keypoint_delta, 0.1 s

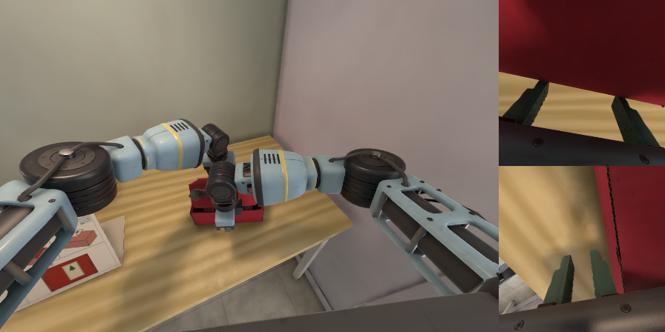R -67 498 263, -2 100 1, -5 -1 100, 22. L -108 486 471, -1 98 21, -100 0 -6, 80. Base. Camera 574, 0 68 73, 100 0 0

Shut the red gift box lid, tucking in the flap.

R500505507500500495500501495 L500481490502501496502500494 B500500500
